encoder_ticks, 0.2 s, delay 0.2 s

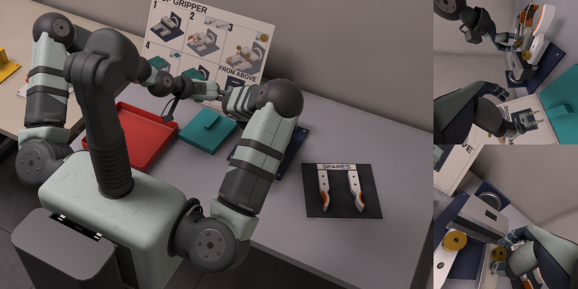R joints 130 4 39 106 56 4 30, 536 -132 86, 0 -1 -100, 88 -47 1, 35, tips 13 16 104, 20 63 106, 5 63 105, -9 34 55. L joints 133 26 32 114 1 21 -91, 571 77 144, 62 8 -78, -36 92 -18, 57, tips 12 -4 105, 20 -74 105, 5 -74 105, -9 -34 55. Torso joints 723. Base. Camera -416 -481 1173, 60 33 -73, 48 -88 -1
3528,2098,2490,3249,2683,2098,2385,35,13,16,104,20,63,106,5,63,105,-9,34,55,3562,2340,2407,3349,2059,2287,1018,57,12,-4,105,20,-74,105,5,-74,105,-9,-34,55,723,0,0,2048

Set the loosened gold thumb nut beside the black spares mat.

3523,2097,2487,3249,2681,2103,2387,28,13,20,104,20,58,106,5,58,105,-9,34,55,3562,2340,2407,3349,2059,2287,1018,57,12,-5,105,20,-74,105,5,-74,105,-9,-34,55,723,0,0,2048
